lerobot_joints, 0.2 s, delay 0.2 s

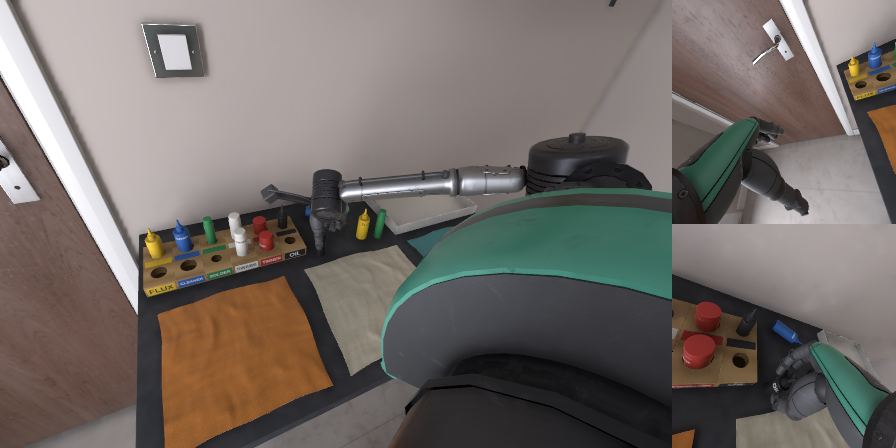R joints 34 87 -49 114 39 -72 95, 435 -470 50, -1 0 -100, 57 -82 0, 26, tips 15 26 124, 24 68 125, 6 67 125, -10 40 66, -21 39 59. L joints 73 39 -65 124 43 -98 71, 461 64 192, 0 0 -100, -100 0 0, 96, tips 15 12 123, 21 -106 124, 4 -106 125, -13 -107 122, -28 -104 102. Torso joints 259. Base. Head -50 35. Camera 104 -68 523, 45 -63 -63, -76 -64 8
{"right_j1.pos": 34.4, "right_j2.pos": 86.9, "right_j3.pos": -49.4, "right_j4.pos": 114.1, "right_j5.pos": 39.5, "right_j6.pos": -71.7, "right_j7.pos": 95.3, "right_grip.pos": 28, "right_thumb_x.pos": 15.2, "right_thumb_y.pos": 26.2, "right_thumb_z.pos": 124.0, "right_index_x.pos": 23.6, "right_index_y.pos": 67.8, "right_index_z.pos": 124.9, "right_middle_x.pos": 6.4, "right_middle_y.pos": 67.3, "right_middle_z.pos": 124.9, "right_ring_x.pos": -9.6, "right_ring_y.pos": 40.0, "right_ring_z.pos": 65.6, "right_little_x.pos": -21.5, "right_little_y.pos": 39.3, "right_little_z.pos": 59.5, "left_j1.pos": 72.9, "left_j2.pos": 38.7, "left_j3.pos": -65.3, "left_j4.pos": 123.7, "left_j5.pos": 43.1, "left_j6.pos": -98.0, "left_j7.pos": 71.1, "left_grip.pos": 100, "left_thumb_x.pos": 15.1, "left_thumb_y.pos": 12.0, "left_thumb_z.pos": 123.1, "left_index_x.pos": 21.1, "left_index_y.pos": -105.7, "left_index_z.pos": 124.2, "left_middle_x.pos": 4.0, "left_middle_y.pos": -106.2, "left_middle_z.pos": 125.3, "left_ring_x.pos": -12.5, "left_ring_y.pos": -106.9, "left_ring_z.pos": 121.6, "left_little_x.pos": -28.1, "left_little_y.pos": -104.4, "left_little_z.pos": 102.2, "t1.pos": 259.1, "forward.pos": 0.0, "left.pos": 0.0, "turn_left.pos": 0.0, "pan.pos": -50.3, "tilt.pos": 35.4}

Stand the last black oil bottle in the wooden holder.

{"right_j1.pos": 34.4, "right_j2.pos": 86.9, "right_j3.pos": -49.4, "right_j4.pos": 114.1, "right_j5.pos": 39.5, "right_j6.pos": -71.7, "right_j7.pos": 95.3, "right_grip.pos": 17, "right_thumb_x.pos": 15.3, "right_thumb_y.pos": 30.2, "right_thumb_z.pos": 124.0, "right_index_x.pos": 23.6, "right_index_y.pos": 63.7, "right_index_z.pos": 124.9, "right_middle_x.pos": 6.4, "right_middle_y.pos": 60.5, "right_middle_z.pos": 125.0, "right_ring_x.pos": -9.6, "right_ring_y.pos": 40.1, "right_ring_z.pos": 65.7, "right_little_x.pos": -20.9, "right_little_y.pos": 39.6, "right_little_z.pos": 58.7, "left_j1.pos": 72.9, "left_j2.pos": 38.7, "left_j3.pos": -65.3, "left_j4.pos": 123.7, "left_j5.pos": 43.1, "left_j6.pos": -98.0, "left_j7.pos": 71.1, "left_grip.pos": 100, "left_thumb_x.pos": 15.1, "left_thumb_y.pos": 12.0, "left_thumb_z.pos": 123.1, "left_index_x.pos": 21.1, "left_index_y.pos": -105.7, "left_index_z.pos": 124.2, "left_middle_x.pos": 4.0, "left_middle_y.pos": -106.2, "left_middle_z.pos": 125.3, "left_ring_x.pos": -12.5, "left_ring_y.pos": -106.9, "left_ring_z.pos": 121.6, "left_little_x.pos": -28.1, "left_little_y.pos": -104.4, "left_little_z.pos": 102.2, "t1.pos": 259.1, "forward.pos": 0.0, "left.pos": 0.0, "turn_left.pos": 0.0, "pan.pos": -50.2, "tilt.pos": 35.4}
